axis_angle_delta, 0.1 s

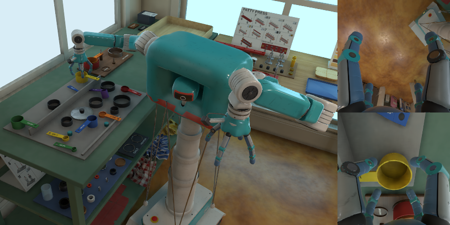R 66 -716 61, 0 0 -100, -53 -85 0, 78, tips 0 -46 123, 46 0 123, 0 45 123, -45 0 123. L 421 371 366, 1 0 -100, 1 -100 0, 126, tips 0 73 123, 73 0 123, 0 -73 123, -73 0 123. Base. Camera 1117 613 987, -68 -45 -58, -60 80 7

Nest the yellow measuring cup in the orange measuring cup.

right position: -0.1 -0.1 -0.9; rotation: -0.73 0.04 -0.68 0.1; gripper: 7.8; thumb: 0.0 0.0 0.0; index: 0.1 0.0 0.0; middle: 0.0 0.0 0.0; ring: 0.0 0.0 0.0
left position: 0.0 0.0 0.0
base: 0.0 0.0 0.0
